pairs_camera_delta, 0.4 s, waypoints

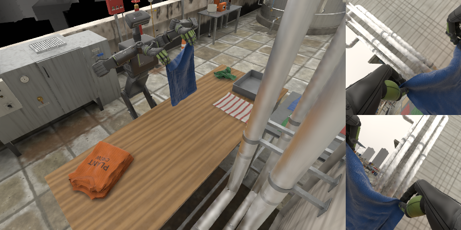R -32 -343 1232, 65 74 17, 49 -24 -84, 0, tips 15 42 123, 16 58 126, 4 57 125, -13 50 122, -28 52 109. L 126 -491 1316, 53 85 10, -24 3 97, 0, tips 15 -40 125, 22 -53 126, 2 -47 126, -12 -46 121, -28 -49 109. Base. Camera 1113, -4 -73 -68

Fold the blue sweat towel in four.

R: position x=+6 y=+9 z=+20 rotation rx=+9.7 ry=+4.7 rz=-9.1 grip=-1 thumb thumb_x=+4 thumb_y=+25 thumb_z=-13 index index_x=+3 index_y=-20 index_z=-8 middle middle_x=+0 middle_y=-8 middle_z=-3 ring ring_x=+0 ring_y=+0 ring_z=+0 little little_x=+0 little_y=+0 little_z=+0 | L: position x=-11 y=-14 z=-23 rotation rx=-0.2 ry=+0.1 rz=-0.1 grip=+1 thumb thumb_x=+4 thumb_y=-32 thumb_z=-16 index index_x=-2 index_y=+21 index_z=-9 middle middle_x=+2 middle_y=+8 middle_z=-5 ring ring_x=+0 ring_y=-1 ring_z=+0 little little_x=+0 little_y=-1 little_z=+0 | base forward=+0 left=+0 turn_left=+0.0
